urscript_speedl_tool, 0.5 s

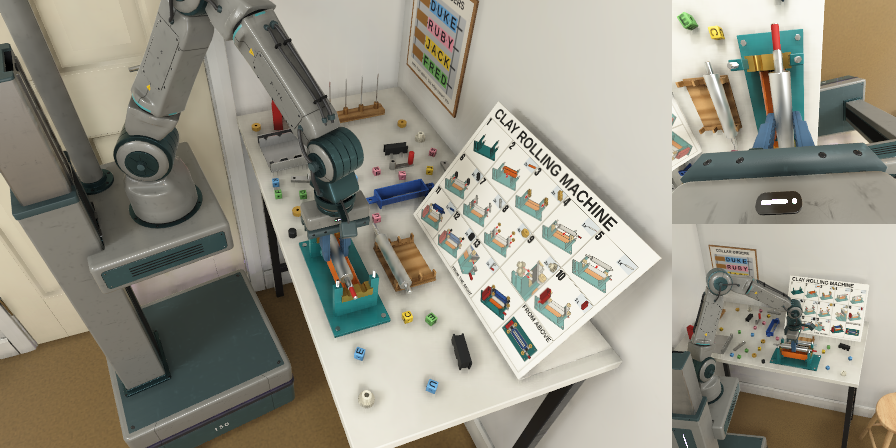R -2 700 612, 0 100 0, -95 0 -32, 24. Camera 796, 0 72 70, 100 0 0

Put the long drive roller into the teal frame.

speedl(in_tool([0.000, 0.000, 0.022, 0.01, -0.02, 0.00]), a=5)
rq_move(255)
